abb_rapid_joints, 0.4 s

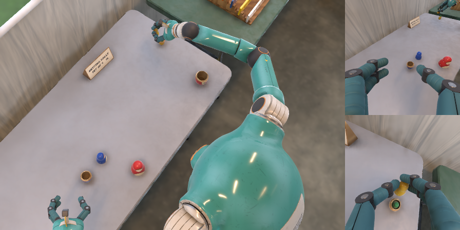R joints 53 63 -21 88 -136 52 -89, 698 -395 832, 76 1 -65, 32 -88 36, 7, tips 0 -14 144, 12 3 145, -12 17 147. L joints 14 50 56 124 -82 91 -121, 403 398 989, 64 -54 -55, -70 -71 -11, 54, tips 0 36 145, 12 -35 146, -12 -35 146. Torso joints 401. Base. Camera 58 426 2245, 21 -35 -91, -78 -63 7
T_ROB_R: MoveAbsJ [53.0,62.9,-21.2,88.2,-135.8,51.5,-89.4], vmax, fine, tool0;
T_ROB_R: g_MoveTo 6.6;
T_ROB_R: Set_thumb [0.0,-13.7,144.1];
T_ROB_R: Set_index [11.5,3.3,145.3];
T_ROB_R: Set_middle [-11.5,16.5,146.6];
T_ROB_L: MoveAbsJ [13.9,50.4,55.5,123.8,-82.2,90.9,-121.0], vmax, fine, tool0;
T_ROB_L: g_MoveTo 53.6;
T_ROB_L: Set_thumb [0.0,35.7,145.4];
T_ROB_L: Set_index [11.5,-35.0,146.5];
T_ROB_L: Set_middle [-11.5,-35.0,146.5];
Set_torso [401.0];
Set_base [0.0,0.0,0.0];

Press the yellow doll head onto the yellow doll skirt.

T_ROB_R: MoveAbsJ [44.8,64.9,-17.5,94.6,-138.7,48.3,-83.5], vmax, fine, tool0;
T_ROB_R: g_MoveTo 0.0;
T_ROB_R: Set_thumb [0.0,-6.7,141.4];
T_ROB_R: Set_index [11.5,2.7,144.8];
T_ROB_R: Set_middle [-11.5,4.4,142.5];
T_ROB_L: MoveAbsJ [13.9,50.4,55.4,123.6,-82.3,90.8,-121.0], vmax, fine, tool0;
T_ROB_L: g_MoveTo 54.2;
T_ROB_L: Set_thumb [0.0,36.0,145.4];
T_ROB_L: Set_index [11.5,-35.3,146.5];
T_ROB_L: Set_middle [-11.5,-35.3,146.5];
